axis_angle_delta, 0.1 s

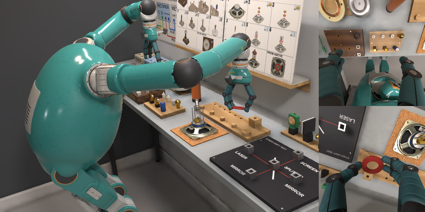R 503 -399 943, -11 -10 -99, -45 89 -4, 45, tips 0 -31 146, 12 30 146, -12 32 147. L 361 90 1043, -1 0 -100, 0 -100 0, 126, tips 0 75 145, 12 -74 147, -12 -74 147. Base. Camera -201 -1517 1527, 31 87 -39, 92 -37 -10

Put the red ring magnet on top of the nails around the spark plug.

right position: -0.2 0.3 0.3; rotation: 0.16 -0.56 -0.81 0.6; gripper: 3.0; thumb: 0.0 1.0 -0.2; index: 0.0 -0.7 -0.1; middle: 0.0 -0.9 -0.2
